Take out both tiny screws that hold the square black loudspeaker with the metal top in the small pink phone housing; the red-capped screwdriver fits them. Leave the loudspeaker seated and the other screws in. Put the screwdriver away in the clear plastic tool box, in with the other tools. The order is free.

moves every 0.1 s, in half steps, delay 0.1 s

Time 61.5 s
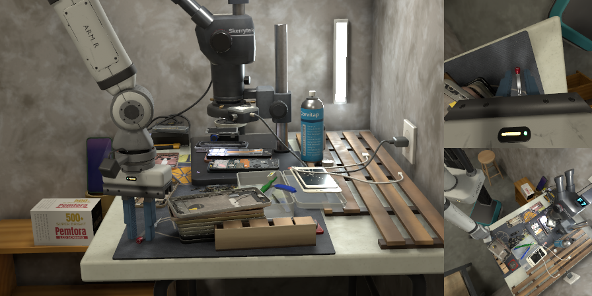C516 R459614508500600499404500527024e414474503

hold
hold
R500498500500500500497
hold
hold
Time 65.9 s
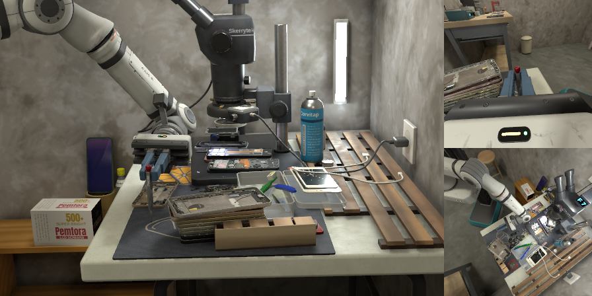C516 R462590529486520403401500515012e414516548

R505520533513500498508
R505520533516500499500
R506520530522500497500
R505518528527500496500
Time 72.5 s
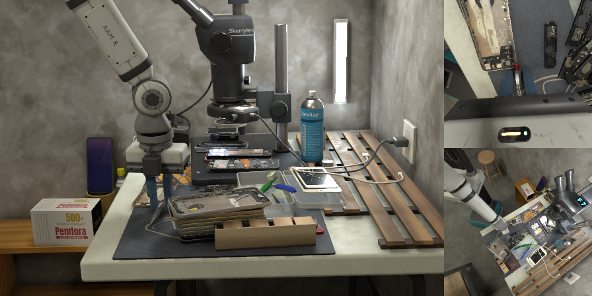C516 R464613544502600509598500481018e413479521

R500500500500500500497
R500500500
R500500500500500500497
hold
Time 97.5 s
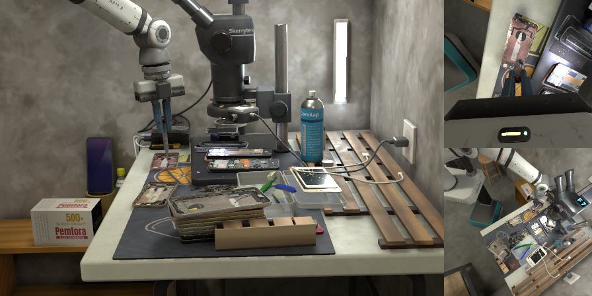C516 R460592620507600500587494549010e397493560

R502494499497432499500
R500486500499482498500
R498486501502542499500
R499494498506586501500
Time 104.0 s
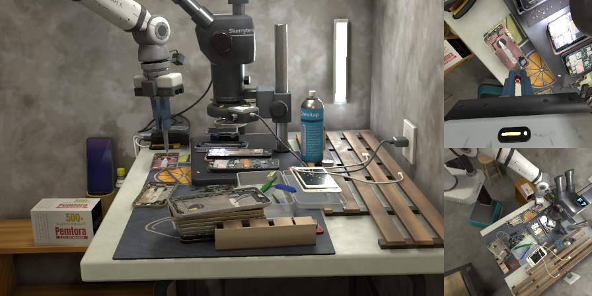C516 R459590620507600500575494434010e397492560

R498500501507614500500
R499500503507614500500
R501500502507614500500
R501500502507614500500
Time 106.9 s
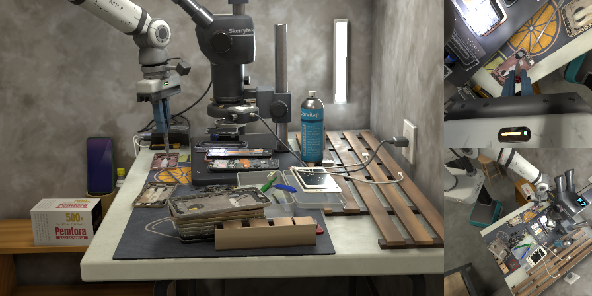C516 R459592620507600500464502407010e397494560

R500504500493386500500
R501504497494386499500
R501504497494386499500
R502504499493384500500
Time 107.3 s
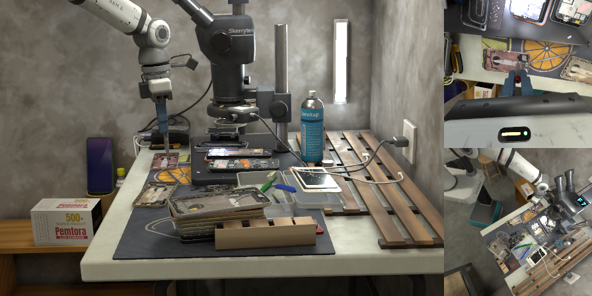C516 R459592620507600500543497410010e397493560

R502504499493384500500
R502504499493386500500
R502504499493386500500
R502504499493386500500
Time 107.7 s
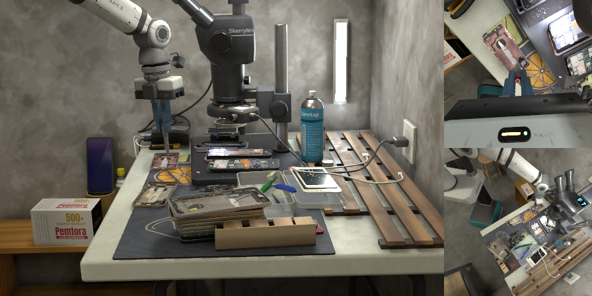C516 R459592620507600500595493470010e397493560

R500504500493386500500
R500504500493386500500
R501504502493384500500
R501502502493392500500
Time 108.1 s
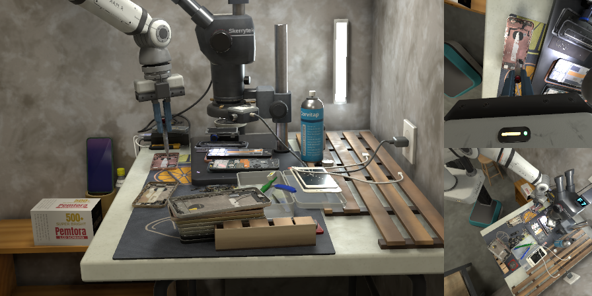C516 R460592620507600500587494549010e397494560

R500494500496430501500
R499486498500480500500
R499486498504540499500
R499494498506586501500
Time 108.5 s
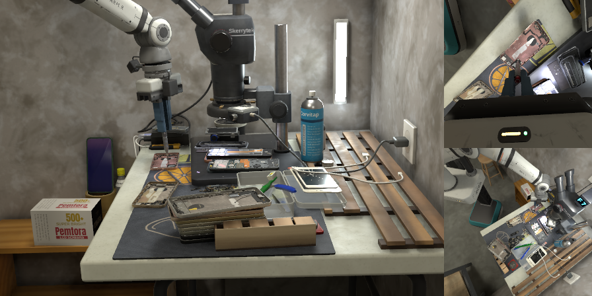C516 R460590620507600500564495577010e397492559

R499500498506608501500
R500500500506614501500
R497500499507614500500
R497500499507612500500
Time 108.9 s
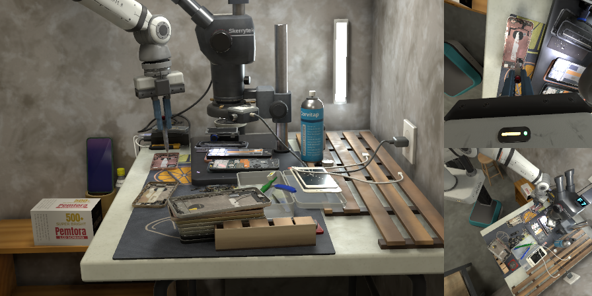C516 R460590620507600500598493520010e397492560

R497500499507612500500
R498498501507614500500
R498500501507614500500
R498500501507614500500
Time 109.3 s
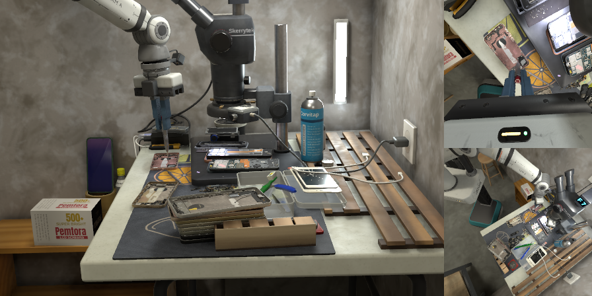C516 R459590620507600500582494443010e397492560

R500500500508614502500
R501498502508612502500
R499500503507612500500
R499500503506614501500
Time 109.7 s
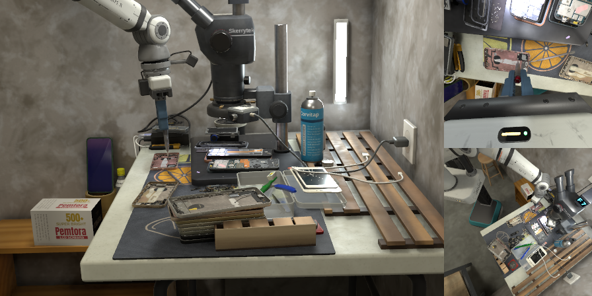C516 R459590620507600500504500400010e397492560

R501500502506614501500
R503500501507614500500
R503500501507614500500
R501498502507614500500
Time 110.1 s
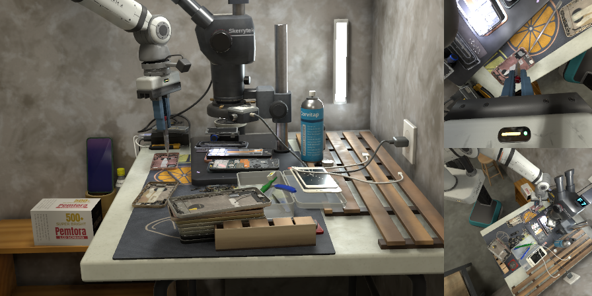C516 R459591621507600500430505429010e397493560

R501498502507612500500
R501500502506612498500
R502498499507614500500
R502500499507606500500
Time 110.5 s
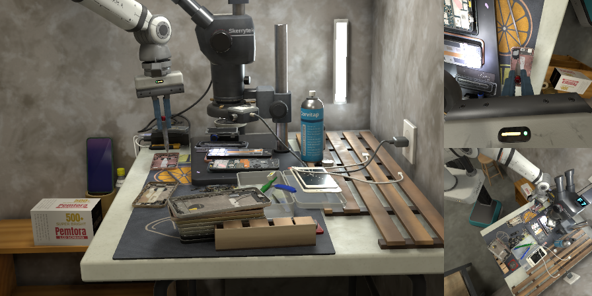C516 R459590621507600500400507503010e397493560

R502498499504568499500
R500500500
R500500500500506500500
hold
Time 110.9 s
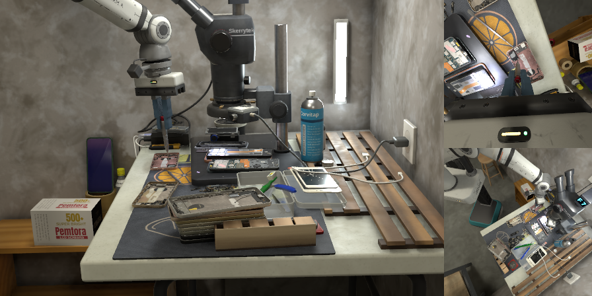C516 R460590621507600500409507542010e397493560

hold
R500508500
R499516498500492500500
R499514498497454499500
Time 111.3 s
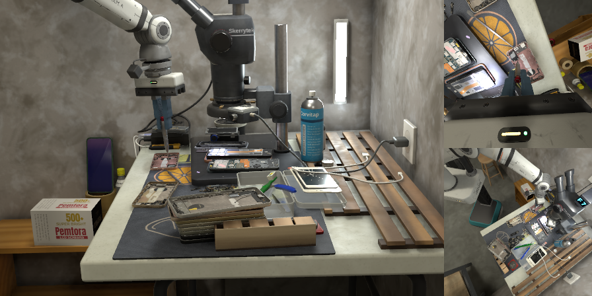C516 R460591621507600500410506543010e397493560

R498504501494412499500
R498504501493390500500
R498504501493384500500
R497504499493384500500
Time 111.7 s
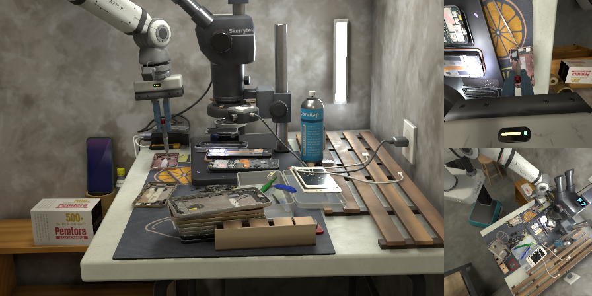C516 R459592621507600500401507493010e397494560

R497504499493384500500
R497504499493384500500
R499504498493384500500
R499504498493384500500
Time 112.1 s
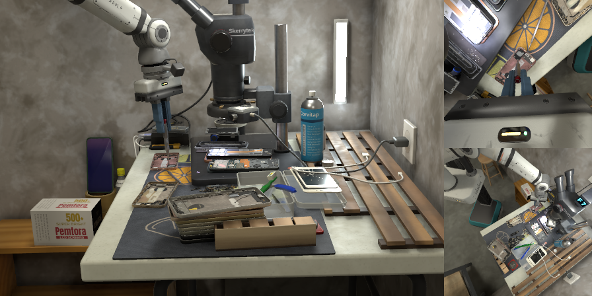C516 R459592620508600500446504416010e397493560

R499504498491384501500
R499504498491384501500
R499504498493384500500
R501504497494384502500
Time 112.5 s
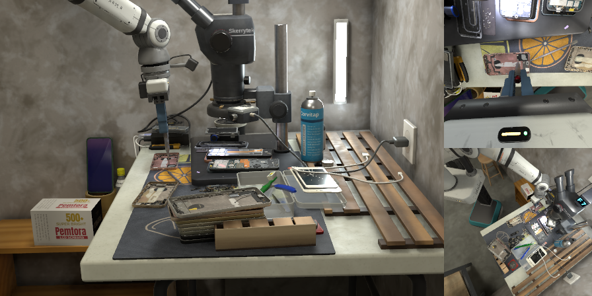C516 R459592620508600500526498403010e397493560

R501504497494384502500
R501504497493382500500
R499504498492382498500
R501504497493384500500
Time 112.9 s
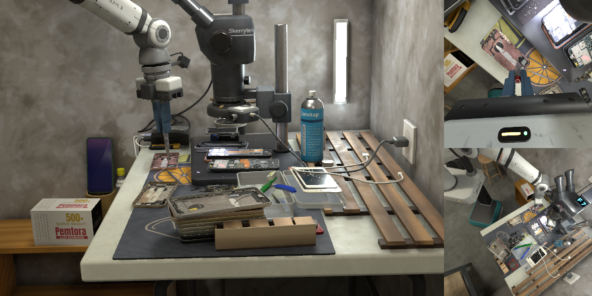C516 R459592620507600501589494454010e397493560

R502504499491384501500
R503504501491384501500
R500504500492384498500
R502504499493384500500
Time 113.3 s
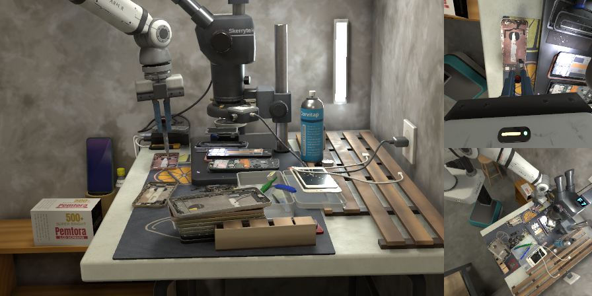C516 R460592620507600500594494534010e397493560

R500502500493392500500
R502492499496430501500
R500484500497472499500
R500484500500494500500
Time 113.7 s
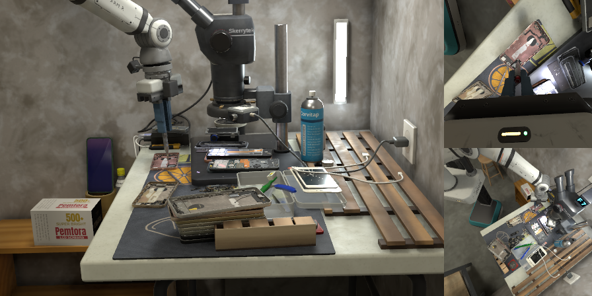C516 R460591620507600500557496582010e397493560

hold
hold
hold
hold
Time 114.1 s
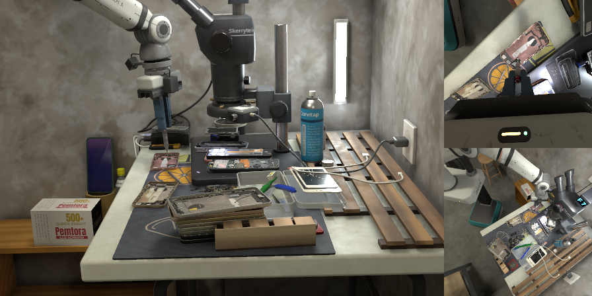C516 R460590620507600500556496583010e397492559

hold
hold
R501492502501524497500
R503486505502550496500
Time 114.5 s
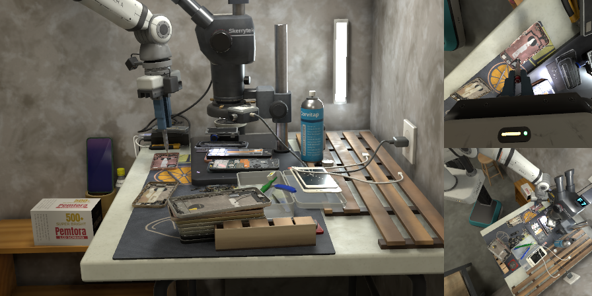C516 R460590620507600500557496582010e397492560

R504480507507578493500
R508480512510598490500
R511484517513610487500
R513492520514612485500
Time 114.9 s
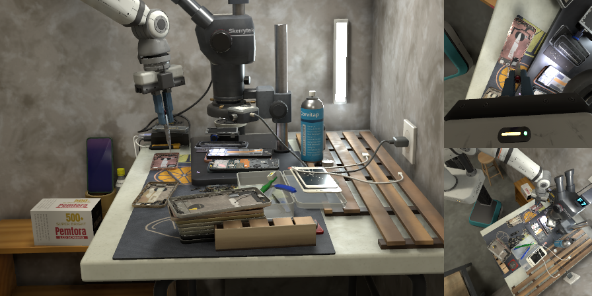C516 R461586622513599500593488535010e395490560

R513496523518612483500
R516496523522610483500
R516500523526610482500
R520502525529610483500
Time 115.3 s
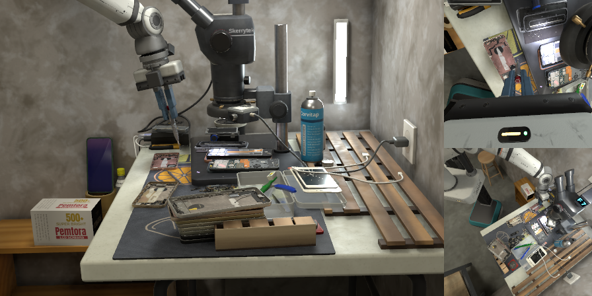C516 R464585627525597500587477456010e393492563

R521504527532608483500
R523508530534606482500
R523510528535596484500
R518512524532580486500
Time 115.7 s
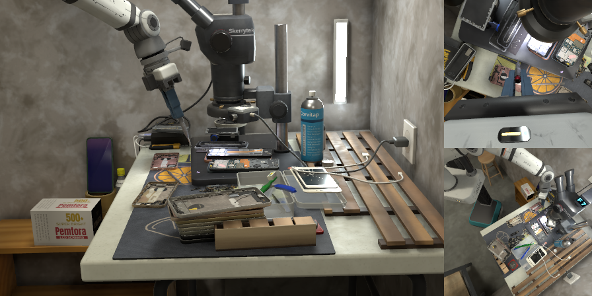C516 R468586632535594499537485408010e393496566

R512508514520550491500
R506508506509522496500
R503506501
hold
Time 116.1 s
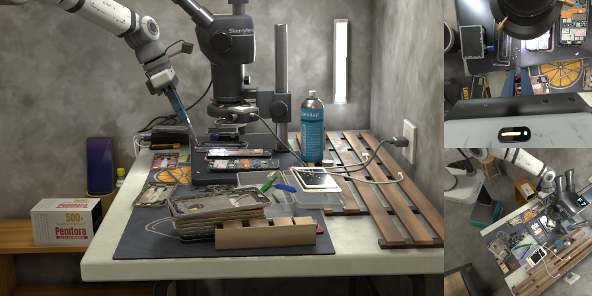C516 R471588635541591499498500400010e393501568

R499502498
hold
hold
hold
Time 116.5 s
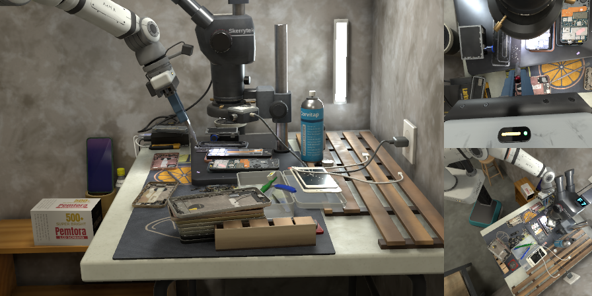C516 R471589635541591499498500400010e393501568

R499492498503508501500
R495486496507518500500
R490484490517540503500
R487484485526564509500
R487488477532586515500
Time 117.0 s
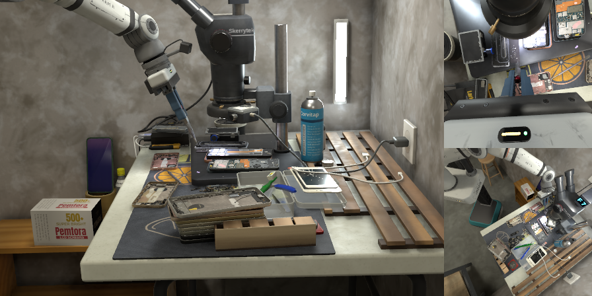C516 R469586634539592499478508403010e393498567

R484494472536598517500
R484498472534604518500
R485496474530606519500
R486500473525606519500
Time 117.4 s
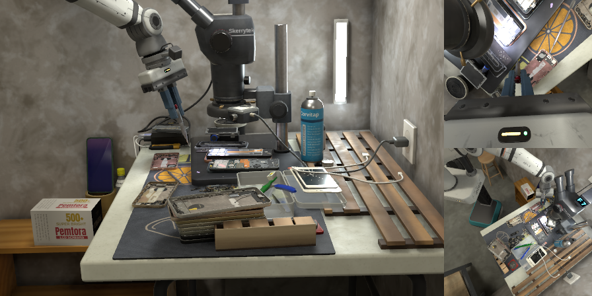C516 R466585628526596499419522445010e395495563

R486502473522604519500
R488512475517596518500
R492522477511584517500
R492526484506566513500
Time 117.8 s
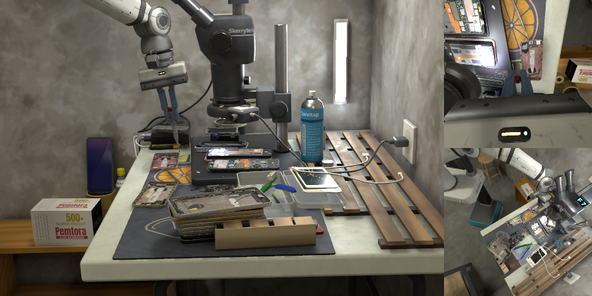C516 R464587623513599500402513515010e398495560

R495518489504546509500
R497510492503524505500
hold
hold
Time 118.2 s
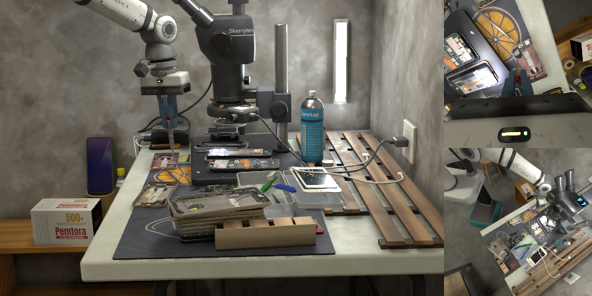C516 R463590621507600500410506543010e399496560

hold
R501508502
R500516500500492500500
R498516501497456499500
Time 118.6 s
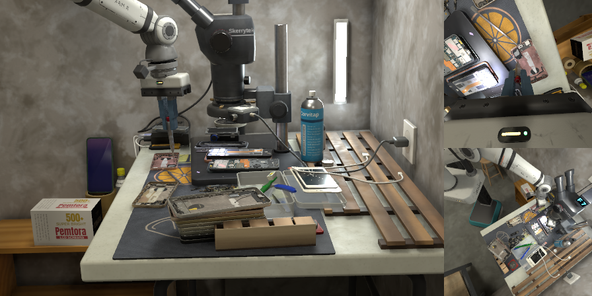C516 R463592621507600500409506540010e399497560

R498506501494414499500
R498504501493392500500
R498504501493386500500
R498504501493386500500
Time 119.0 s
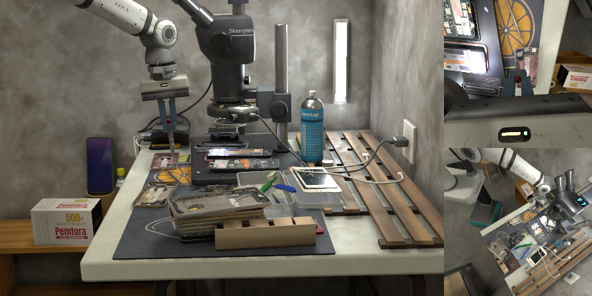C516 R463592621507600499404507473010e399497560

R497504499493386500500
R499504498494386502500
R499502498494384502500
R501502497494384502500
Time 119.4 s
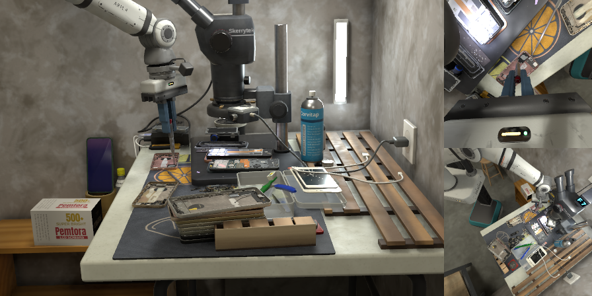C516 R462592621507600500445504416010e399497560

R499504498493386500500
R499504498493386500500
R500504500493386500500
R501504497493386500500
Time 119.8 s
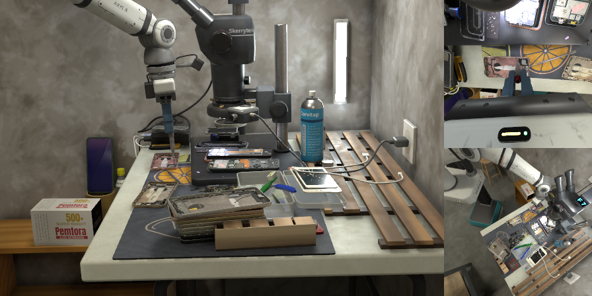C516 R462592620507600500533497406010e399496560

R502504499493386500500
R502504499493386500500
R502504499493386500500
R502502499493384500500
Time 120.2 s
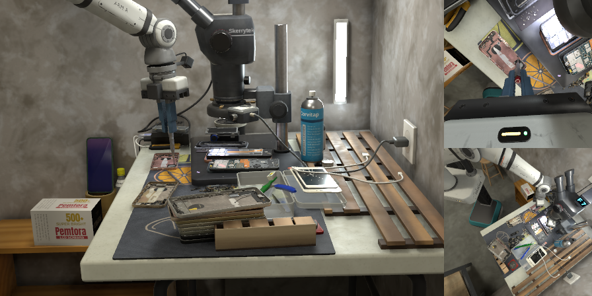C516 R463592620507600500591493460010e399496560

R502504499493384500500
R502504499493386500500
R503504501493386500500
R501504502493386500500
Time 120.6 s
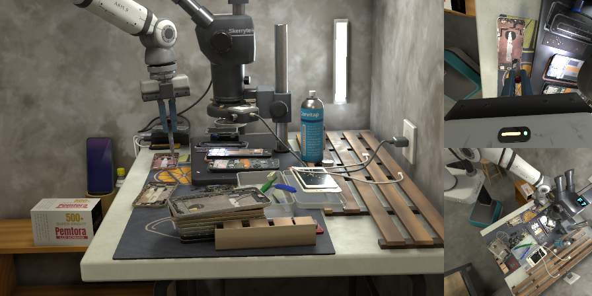C516 R463592620507600500595493530010e399496560

R500502500494394499500
R500494500497430499500
R500486500500480500500
R502486499503540501500
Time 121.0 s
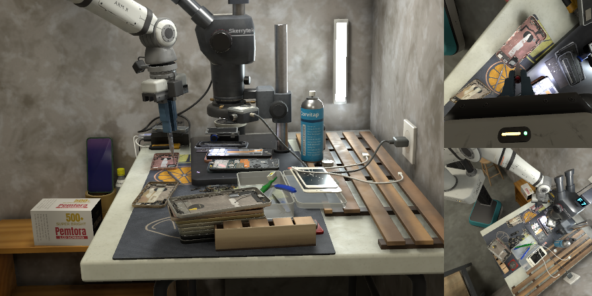C516 R463591620507600500562495578010e399496560

R501494497506586501500
R499500498506608501500
R498500501506612501500
R496500501507614500500
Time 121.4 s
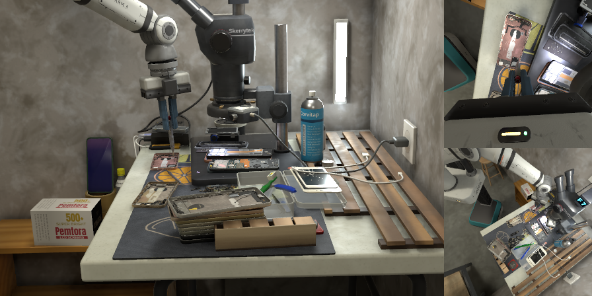C516 R463590620507600500598493520010e399495560

R497500499507614500500
R497500499507612500500
R499498503506612501500
R499500503506614501500
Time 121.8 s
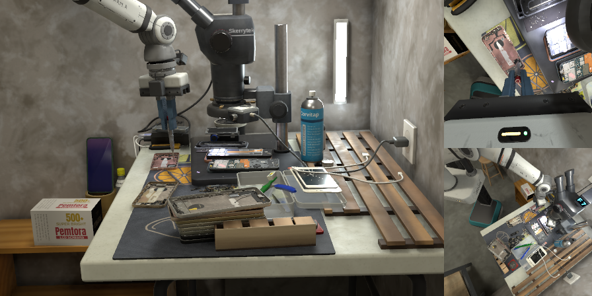C516 R462590620507600500582494443010e399495560

R500500500507614500500
R500500500507614500500
R501498502507614500500
R499500503507614500500
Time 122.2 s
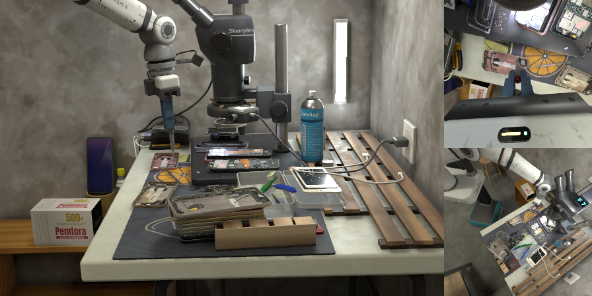C516 R462591620507600499514499401010e399496560

R501500502507612500500
R500498500507612500500
R502500499507614500500
R501500502507614500500
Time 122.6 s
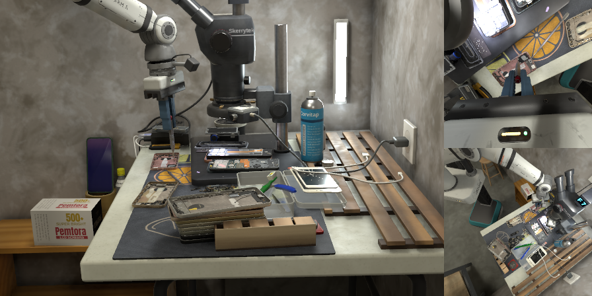C516 R463591621507600500437504422010e399496560

R501500502507614500500
R500498500507614500500
R502498499507614500500
R502498499507612500500
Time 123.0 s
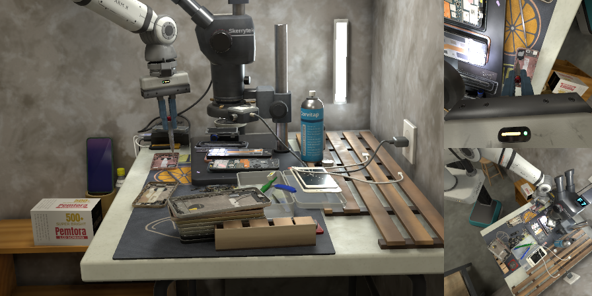C516 R463590621507600500400507493010e399496560

R502500499507606500500
R500500500504568499500
R501500502500526500500
R501500502
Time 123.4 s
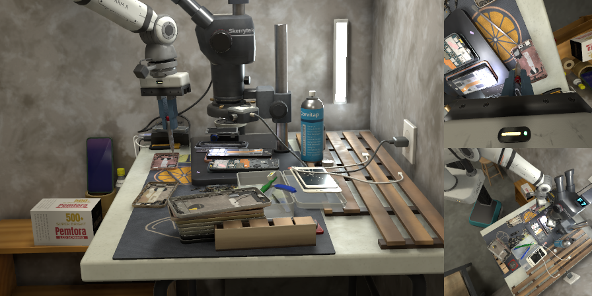C516 R463590621507600500409506542010e399496560

R500500500500500500500
hold
R499498498
R500502500
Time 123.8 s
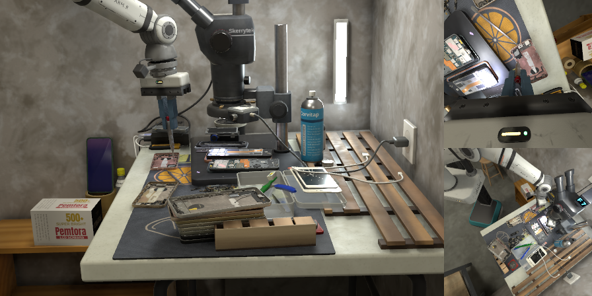C516 R463590621507600500410506542010e399496560

R499508498
R499514498500494500500
R499512498497456499500
R498506501494414499500
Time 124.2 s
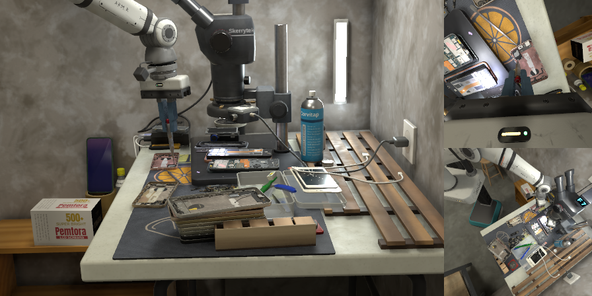C516 R463592621507600500405507531010e399497560

R498504501493390500500
R498504501493386500500
R497504499493386500500
R497504499493386500500
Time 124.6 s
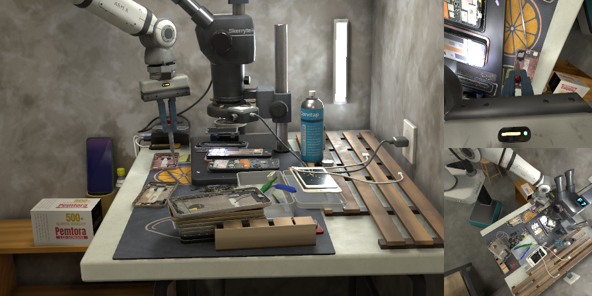C516 R463592621508600500412507454010e399496560

R499502498494386502500
R499504498494386502500
R499504498493386500500
R499504498493386500500
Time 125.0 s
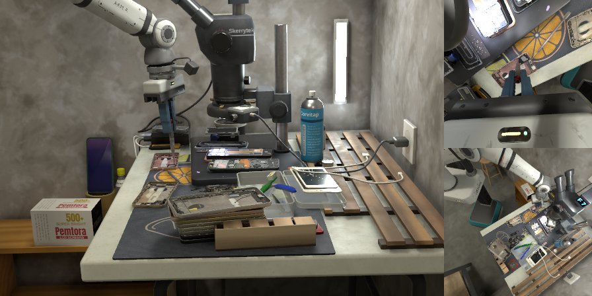C516 R462592620508600500473502404010e399496560

R500504500491386501500
R500504500491386501500
R499504498493384500500
R499504498493384500500
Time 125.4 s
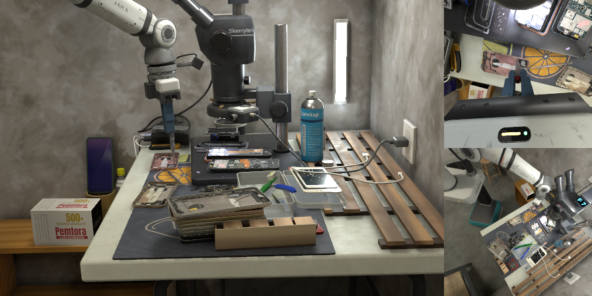C516 R462592620507600500543496410010e399496560

R499504498493386500500
R499504498493386500500
R501504497493386500500
R500504500491386501500
